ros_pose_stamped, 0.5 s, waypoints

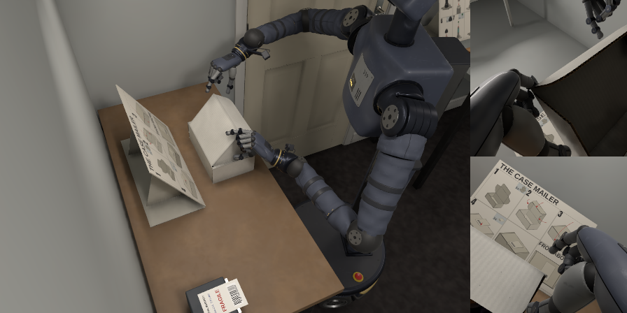R 544 -173 215, 30 35 -89, 77 45 44, 53, tips 15 0 124, 15 93 125, 6 44 74, -10 41 66, -22 40 59. L 498 45 158, 95 -13 -30, -25 31 -92, 53, tips 15 -1 124, 15 -93 126, 7 -44 74, -10 -41 66, -21 -39 60. Base. Camera 537 889 1068, -4 -66 -75, -100 4 1
right_pose: {position: {x: 0.5443, y: -0.1731, z: 0.2154}, orientation: {x: 0.469, y: 0.850, z: 0.234, w: 0.048}}
right_gripper: {position: 0.0528}
right_thumb: {thumb_x: 0.0149, thumb_y: 0.0004, thumb_z: 0.1242}
right_index: {index_x: 0.0151, index_y: 0.0927, index_z: 0.1253}
right_middle: {middle_x: 0.0060, middle_y: 0.0438, middle_z: 0.0745}
right_ring: {ring_x: -0.0098, ring_y: 0.0407, ring_z: 0.0658}
right_little: {little_x: -0.0217, little_y: 0.0395, little_z: 0.0592}
left_pose: {position: {x: 0.4982, y: 0.0449, z: 0.1576}, orientation: {x: -0.440, y: 0.675, z: -0.387, w: 0.449}}
left_gripper: {position: 0.0526}
left_thumb: {thumb_x: 0.0152, thumb_y: -0.0007, thumb_z: 0.1243}
left_index: {index_x: 0.0154, index_y: -0.0929, index_z: 0.1256}
left_middle: {middle_x: 0.0065, middle_y: -0.0438, middle_z: 0.0742}
left_ring: {ring_x: -0.0097, ring_y: -0.0406, ring_z: 0.0659}
left_little: {little_x: -0.0210, little_y: -0.0391, little_z: 0.0596}
base: {forward: 0.0000, left: 0.0000, turn_left: 0.000}

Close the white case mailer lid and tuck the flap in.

right_pose: {position: {x: 0.5307, y: -0.1375, z: 0.2033}, orientation: {x: 0.509, y: 0.858, z: 0.069, w: 0.016}}
right_gripper: {position: 0.0526}
right_thumb: {thumb_x: 0.0154, thumb_y: 0.0011, thumb_z: 0.1241}
right_index: {index_x: 0.0154, index_y: 0.0922, index_z: 0.1252}
right_middle: {middle_x: 0.0060, middle_y: 0.0438, middle_z: 0.0746}
right_ring: {ring_x: -0.0097, ring_y: 0.0408, ring_z: 0.0644}
right_little: {little_x: -0.0215, little_y: 0.0395, little_z: 0.0592}
left_pose: {position: {x: 0.4993, y: 0.0443, z: 0.1567}, orientation: {x: -0.440, y: 0.672, z: -0.392, w: 0.449}}
left_gripper: {position: 0.0519}
left_thumb: {thumb_x: 0.0159, thumb_y: -0.0001, thumb_z: 0.1243}
left_index: {index_x: 0.0148, index_y: -0.0915, index_z: 0.1254}
left_middle: {middle_x: 0.0065, middle_y: -0.0438, middle_z: 0.0743}
left_ring: {ring_x: -0.0105, ring_y: -0.0408, ring_z: 0.0651}
left_little: {little_x: -0.0216, little_y: -0.0392, little_z: 0.0590}
base: {forward: 0.0002, left: 0.0000, turn_left: -0.001}
